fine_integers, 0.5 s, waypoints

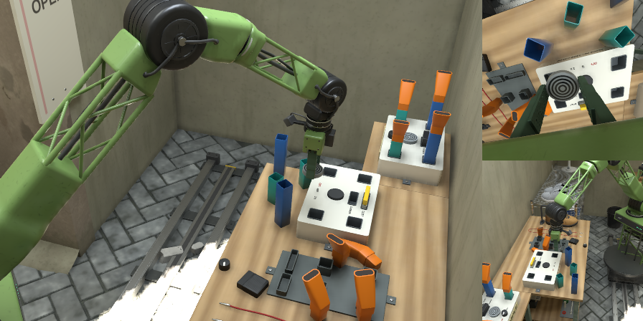R 957 72 176, -1 0 -100, 72 70 -1, 53. Base. Camera 239 -874 1049, 38 72 -58, 89 -46 1
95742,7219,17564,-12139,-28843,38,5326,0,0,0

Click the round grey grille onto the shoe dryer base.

104221,6683,10386,-12167,-28908,-3,4299,3,-8,-3
